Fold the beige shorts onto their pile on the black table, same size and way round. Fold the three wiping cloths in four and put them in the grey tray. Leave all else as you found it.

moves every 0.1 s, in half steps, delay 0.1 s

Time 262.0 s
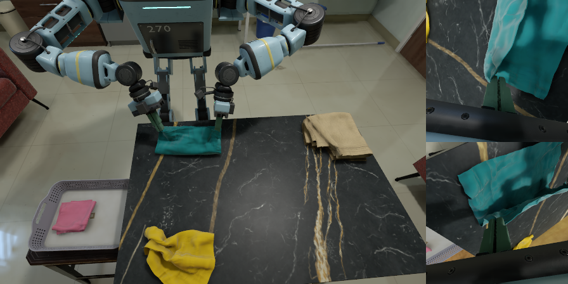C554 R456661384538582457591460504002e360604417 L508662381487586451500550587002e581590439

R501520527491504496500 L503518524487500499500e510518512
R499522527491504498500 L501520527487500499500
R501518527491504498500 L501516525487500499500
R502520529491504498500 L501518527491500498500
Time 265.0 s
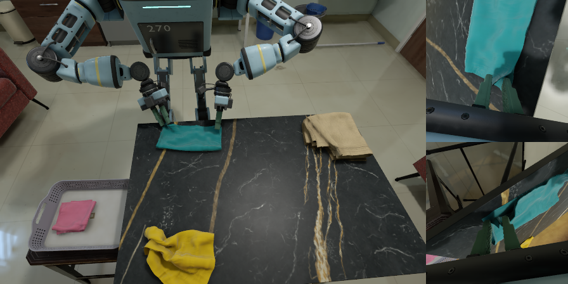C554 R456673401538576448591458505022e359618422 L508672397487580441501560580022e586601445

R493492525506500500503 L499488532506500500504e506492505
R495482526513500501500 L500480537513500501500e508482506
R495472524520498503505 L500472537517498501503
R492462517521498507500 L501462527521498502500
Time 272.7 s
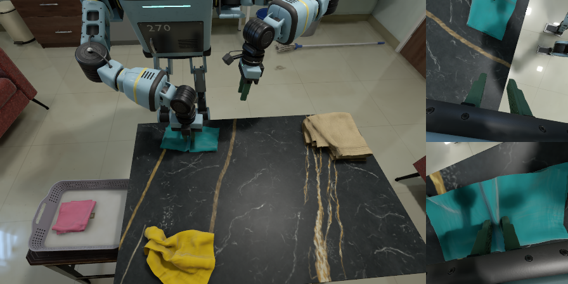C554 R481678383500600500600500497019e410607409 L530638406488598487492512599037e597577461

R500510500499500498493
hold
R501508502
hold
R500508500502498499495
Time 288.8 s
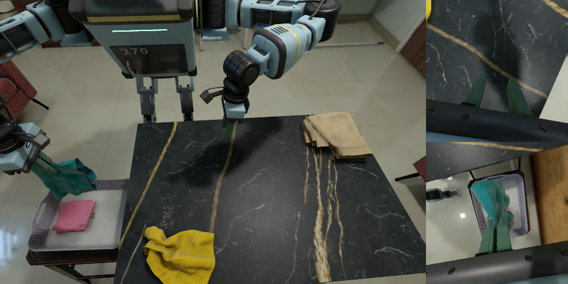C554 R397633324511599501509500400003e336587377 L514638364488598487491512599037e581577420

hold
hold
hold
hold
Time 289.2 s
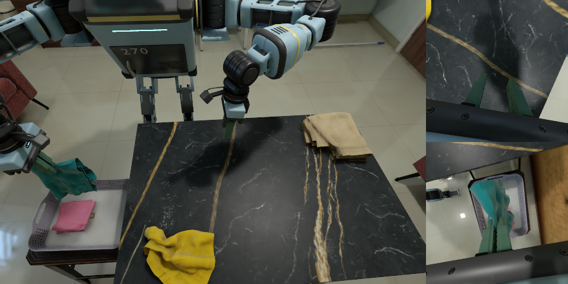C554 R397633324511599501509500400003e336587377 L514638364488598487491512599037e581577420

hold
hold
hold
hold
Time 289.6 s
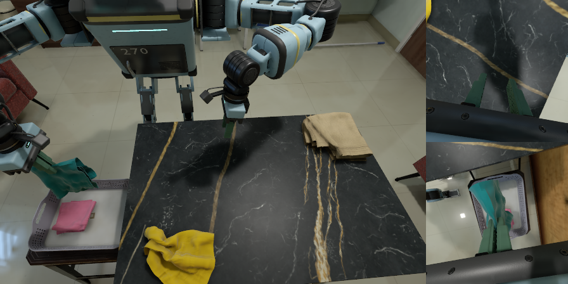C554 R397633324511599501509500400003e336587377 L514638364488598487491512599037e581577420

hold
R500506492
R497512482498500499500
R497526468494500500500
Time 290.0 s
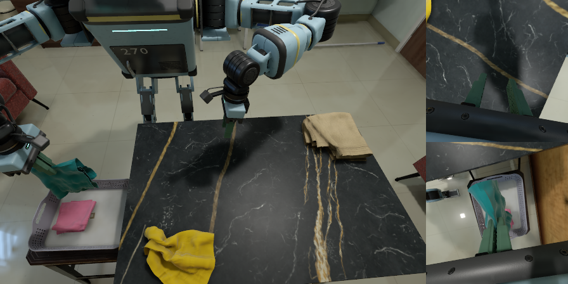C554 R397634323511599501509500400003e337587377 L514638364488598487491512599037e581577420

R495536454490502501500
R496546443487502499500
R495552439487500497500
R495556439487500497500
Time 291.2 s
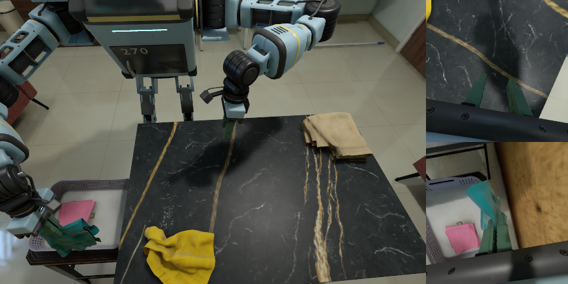C554 R396668290513596476508475404003e352604371 L514638364488598487491512599037e581577420

R503556472490502501500
R505552480492500500500
R504550486
R502548491
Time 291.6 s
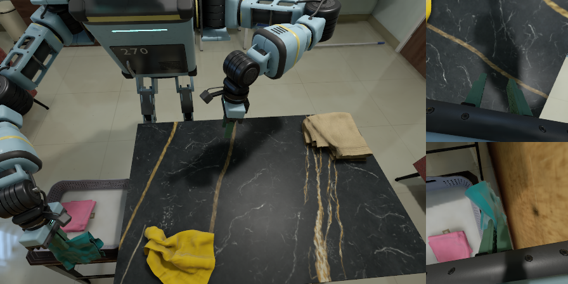C554 R397680286513595471508470405003e359610370 L514638364488598487491512599037e581577420

R502544493
R503538495
R503532497
R501526504498502501500
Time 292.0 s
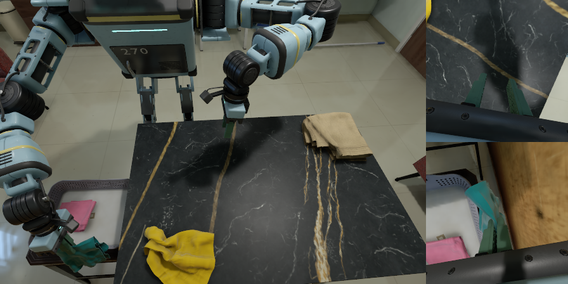C554 R397688285513595471508469405003e364614370 L514638364488598487491512599037e581577420

R501520512
R498516523496500499500
R498512532
R496512538
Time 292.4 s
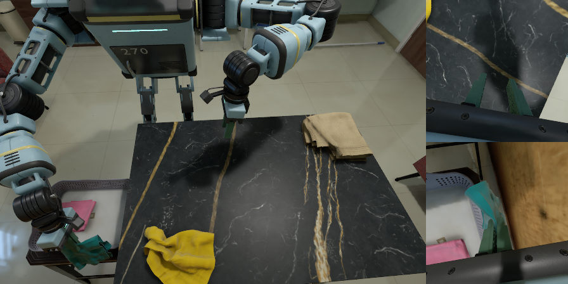C554 R397692289513594468508467406003e358616372 L514638364488598487491512599037e581577420

R498510538498500501500
R499508525
R500502508
hold
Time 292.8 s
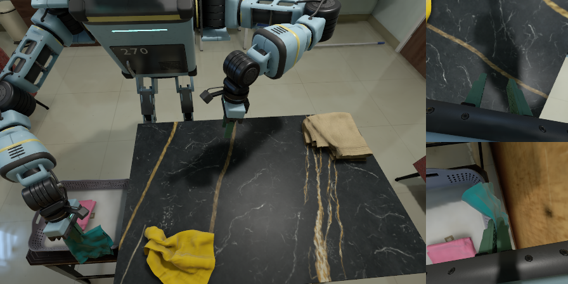C554 R397693295513594467508466406003e352616375 L514638364488598487491512599037e581577420

hold
hold
R499506511498500499500
R498514523
R498522530498500501500
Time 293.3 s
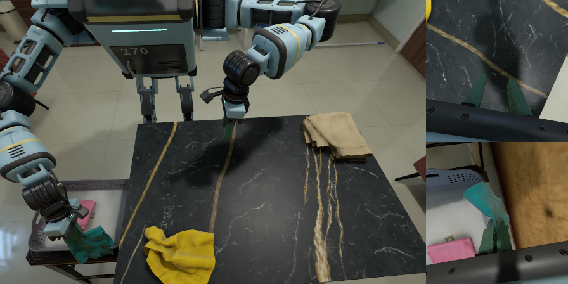C554 R397694296513593467508466406003e350617376 L514638364488598487491512599037e581577420

R500522529498500501500
R499524527498500499500
R501524525498500499500
R499526525498500501500e488504508
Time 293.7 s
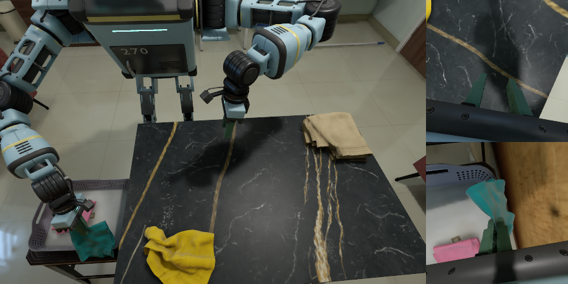C554 R397699302514593465508464407003e346619379 L514638364488598487491512599037e581577420

R501526525498500501500
R501524525496500501500
R501524527
R501524527498502499500
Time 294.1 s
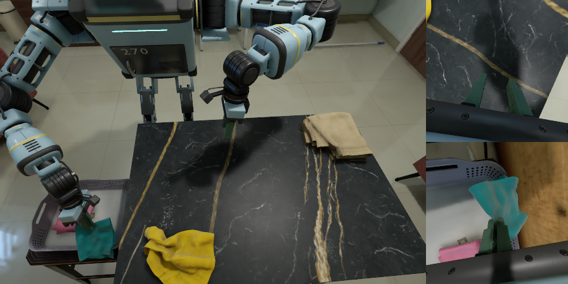C554 R397705308513592463508462408003e344621380 L514638364488598487491512599037e581577420

R501526527498502499500
R501526525
R503524526498500501500
R501524525496500501500
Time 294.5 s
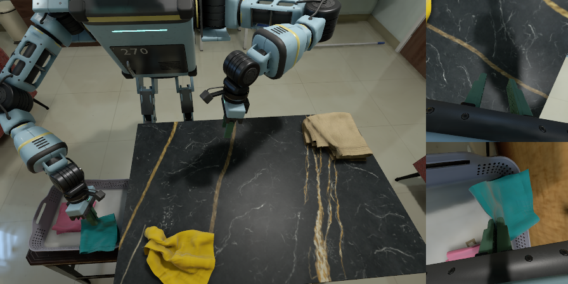C554 R398710313513592462507461408003e342624383 L514638364488598487491512599037e581577420

R501524525
R498524523
R498522521
R498524523
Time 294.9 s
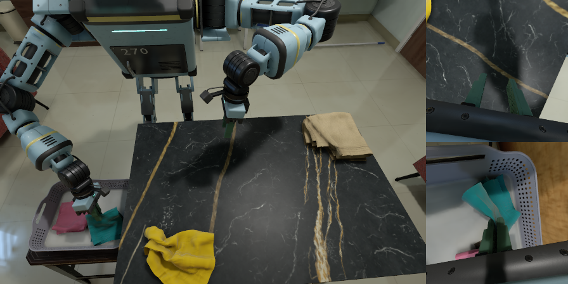C554 R398715319513591461507460409003e341627386 L514638364488598487491512599037e581577420

R498522523
R498520521
R498520521
R498518521
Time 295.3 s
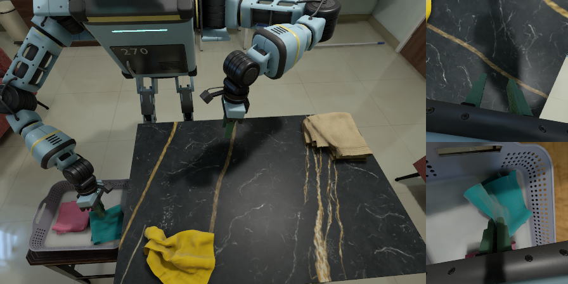C554 R397720323513591461507460409003e340629388 L514638364488598487491512599037e581577420

R498518521
R499514517
R498512515
R499510511
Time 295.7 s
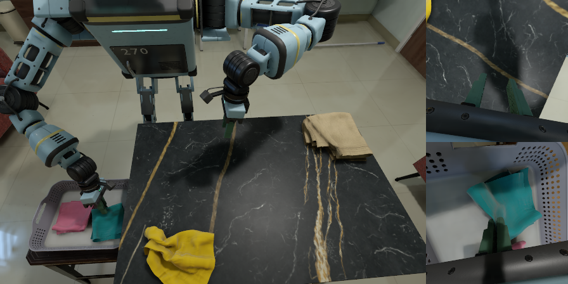C554 R397723328513591461507460409003e339631390 L514638364488598487491512599037e581577420

R500506506
hold
hold
hold
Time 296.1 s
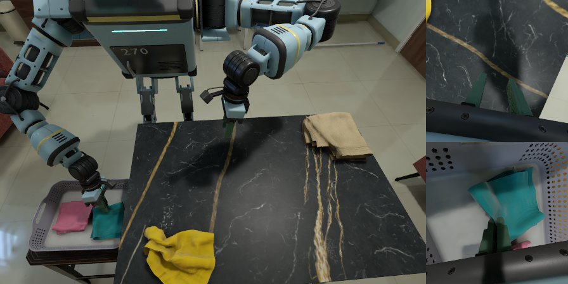C554 R397724329513591461507460409003e339632390 L514638364488598487491512599037e581577420

hold
R499500502
R500502506502500499510
R500502508504500499504
R500502506504500499506
hold
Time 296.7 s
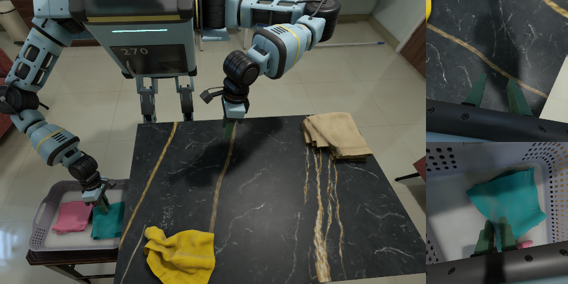C554 R397725330514592463507462408008e338631390 L514638364488598487491512599037e581577420

R501500502
hold
R500500500500500500507
R500500500
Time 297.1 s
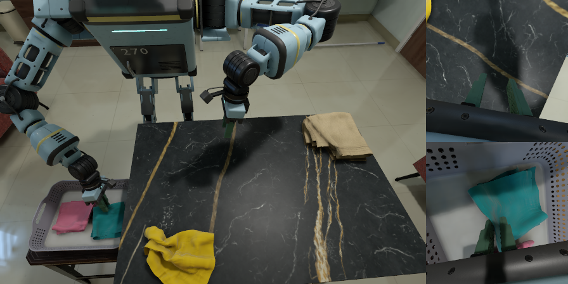C554 R397725331514592463507462408019e338631390 L514638364488598487491512599037e581577420

R501500502502500501504
R500498506506500500500
R499496513511500501500
R498492521517500501500
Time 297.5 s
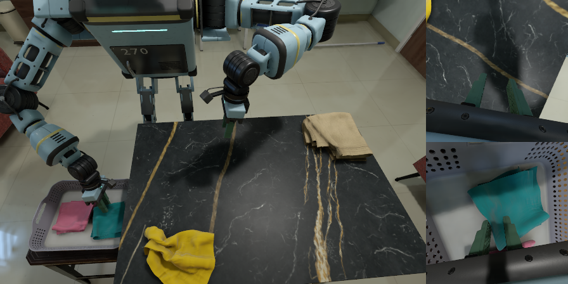C554 R396724332513593467507466406023e338630390 L514638364488598487491512599037e581577420

R500488529521498502503
R498482530523498502500
R499476525523500502503
R499468519521500500500e496474487
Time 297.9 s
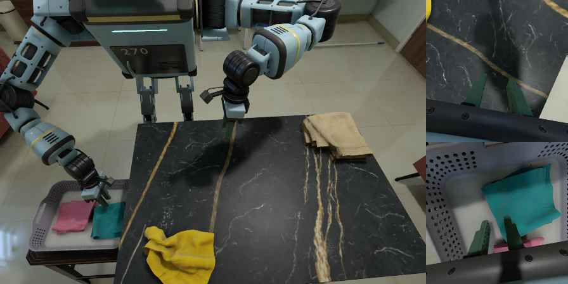C554 R396720338512598483508482402029e337627388 L514638364488598487491512599037e581577420

R499458513517500501500
R495446505513500501500
R496434499508500500505
R492422494506500500500
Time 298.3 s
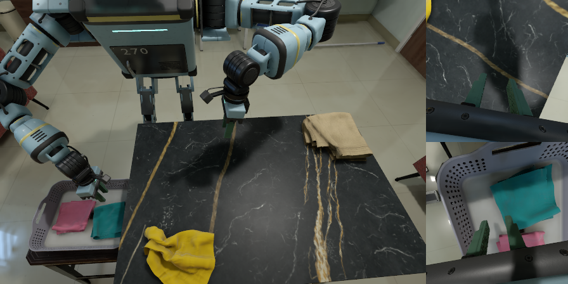C554 R395709339512599492508491401034e335620386 L514638364488598487491512599037e581577420

R493416491506500500500
R495412491506500500500
R498412492506498500500
R498414492
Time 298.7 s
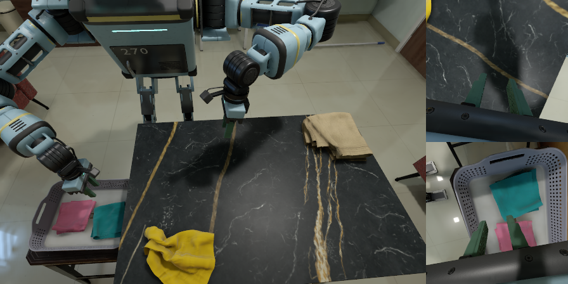C554 R394691337511599496508495400034e331612385 L514638364488598487491512599037e581577420

R499414490504500501503e493458491
R501414487e497456488
R503414487504500501500
R501416487
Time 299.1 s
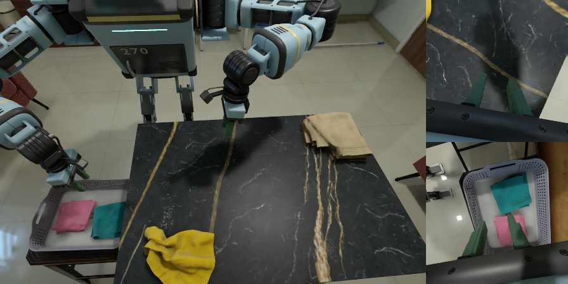C554 R394672335511599499508498400037e330603384 L514638364488598487491512599037e581577420

R503418487502500499500
R501438489
R500462494
R499482496502500501500
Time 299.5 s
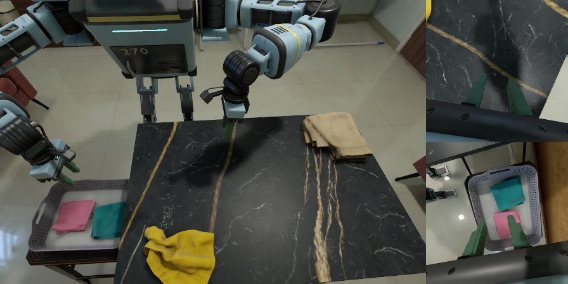C554 R395658332511599500508499400037e330598382 L514638364488598487491512599037e581577420

hold
hold
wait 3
R501500502
hold
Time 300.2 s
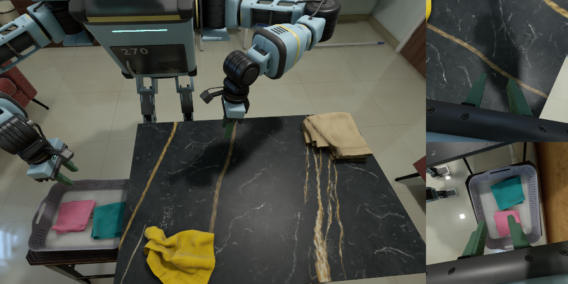C554 R395658332510599501508500400037e330598382 L514638364488598487491512599037e581577420

hold
hold
R508500498496500499500
R518500497492500500500
R534498495486500502500
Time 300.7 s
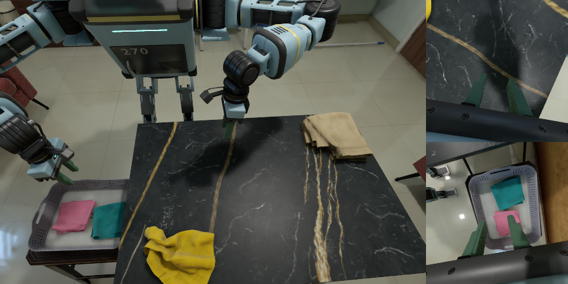C554 R396658332511599498508498400037e330598382 L514638364488598487491512599037e581577420

R547498491480500503500
R554498487476502505500
R558498484474502505500
R557498482474502503500
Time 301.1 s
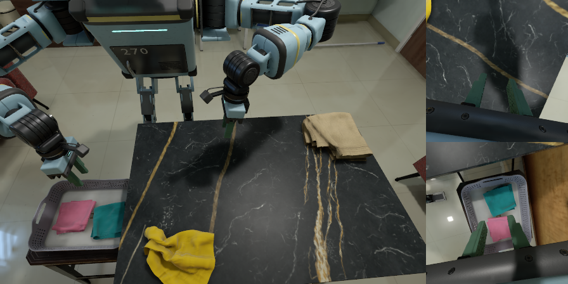C554 R406657330508598484507483402037e336598378 L514638364488598487491512599037e581577420

R559498481476502503500e539498477
R559498479476502505500
R561498479474500505500
R559500479476500503500
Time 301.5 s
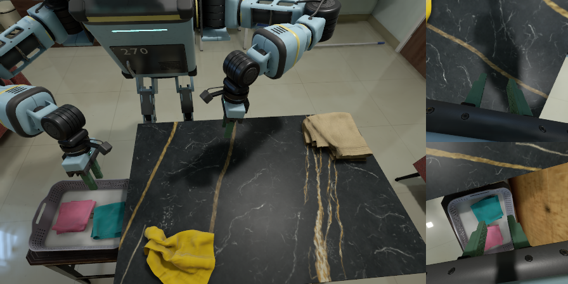C554 R418657326505594466507465407037e346599372 L514638364488598487491512599037e581577420

R558500477475502501500
R559504475475502499500
R561512473477500498500
R562518470477500498500
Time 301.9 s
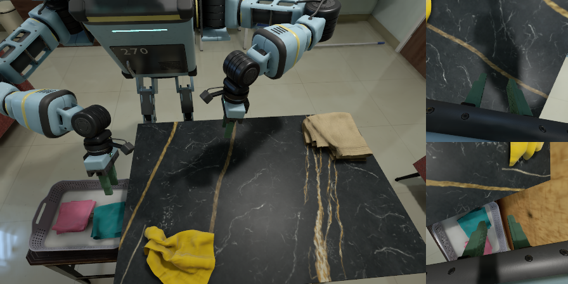C554 R431657320504586449507449414037e357602369 L514638364488598487491512599037e581577420

R561522466475500499500
R561528466474500497500
R561530464476500496500
R560532462477500498500
